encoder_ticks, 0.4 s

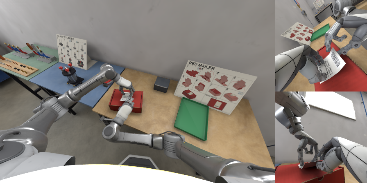R joints 29 -5 -84 76 -64 -110 129, 502 119 116, 89 0 -45, 37 -59 72, 18, tips 16 33 134, 25 67 135, 7 68 135, -11 43 72. L joints 36 41 -36 107 79 -76 -38, 576 137 96, 1 -1 -100, 0 100 -1, 33, tips 15 -26 134, 26 -75 135, 7 -76 135, -11 -44 72. Torso joints 777. Base. Head 6 50. Camera 131 10 671, 64 7 -77, 11 -99 0
2380,1994,1094,2907,1319,800,3511,18,16,33,134,25,67,135,7,68,135,-11,43,72,2462,2516,1633,3268,2951,1188,1617,33,15,-26,134,26,-75,135,7,-76,135,-11,-44,72,777,0,0,2048,2117,2616

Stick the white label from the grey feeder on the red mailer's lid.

2364,1993,1082,2922,1303,785,3503,18,15,33,134,26,67,136,7,68,136,-11,44,71,2453,2516,1634,3271,2952,1193,1615,33,15,-26,135,26,-76,136,7,-76,135,-11,-43,72,776,0,0,2048,2117,2616
